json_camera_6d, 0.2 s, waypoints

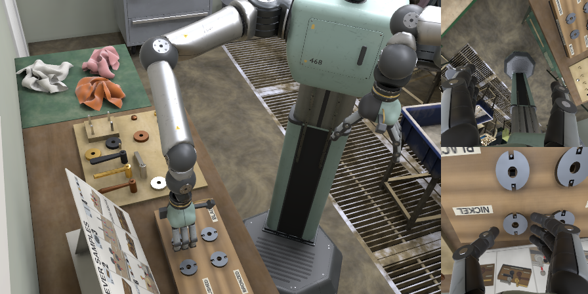R -116 251 1320, -7 73 68, 34 66 -67, 55, tips 0 -37 145, 23 35 146, 0 36 146, -23 34 146. L 354 -9 1122, -6 73 68, -95 -25 18, 126, tips 0 76 145, 23 -74 147, 0 -74 147, -23 -74 147. Base. Camera 1160, 6 -73 -68
{"right": {"position": [-0.116, 0.251, 1.320], "rotation": [0.937, -0.184, 0.296, 0.341, 0.657, -0.673], "gripper": 0.055, "thumb": [0.000, -0.037, 0.145], "index": [0.023, 0.035, 0.146], "middle": [0.000, 0.036, 0.146], "ring": [-0.023, 0.034, 0.146]}, "left": {"position": [0.354, -0.009, 1.122], "rotation": [-0.307, 0.635, -0.709, -0.950, -0.254, 0.185], "gripper": 0.126, "thumb": [0.000, 0.076, 0.145], "index": [0.023, -0.074, 0.147], "middle": [0.000, -0.074, 0.147], "ring": [-0.023, -0.074, 0.147]}, "base": [0.000, 0.000, 0.000]}

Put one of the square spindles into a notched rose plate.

{"right": {"position": [-0.115, 0.244, 1.314], "rotation": [0.937, -0.184, 0.296, 0.341, 0.657, -0.672], "gripper": 0.054, "thumb": [0.000, -0.037, 0.145], "index": [0.023, 0.035, 0.146], "middle": [0.000, 0.035, 0.146], "ring": [-0.023, 0.034, 0.146]}, "left": {"position": [0.354, -0.009, 1.123], "rotation": [-0.307, 0.633, -0.710, -0.950, -0.253, 0.185], "gripper": 0.126, "thumb": [0.000, 0.076, 0.145], "index": [0.023, -0.074, 0.147], "middle": [0.000, -0.074, 0.147], "ring": [-0.023, -0.074, 0.147]}, "base": [0.000, 0.000, 0.000]}
